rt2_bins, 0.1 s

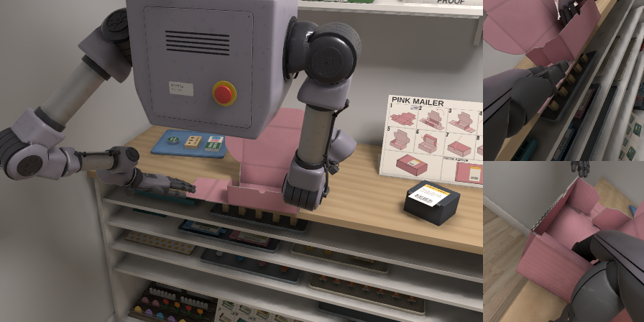R 388 -132 878, -4 -2 -100, -6 100 -2, 69, tips 15 5 125, 24 89 126, 5 89 125, -15 89 121, -37 90 109. L 209 264 870, 17 -15 -97, -73 64 -23, 31, tips 60 -101 76, 30 -142 99, 5 -152 103, -20 -142 100, -43 -118 89. Base. Camera -786 -328 1593, 85 29 -44, 33 -94 1

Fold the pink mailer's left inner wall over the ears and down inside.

0 126 127 128 128 128 128 57 128 128 128 128 128 128 128 129 128 128 128 128 128 128 128 123 127 121 127 127 135 177 128 128 128 128 128 128 128 128 128 128 128 128 128 128 128 128 128 128
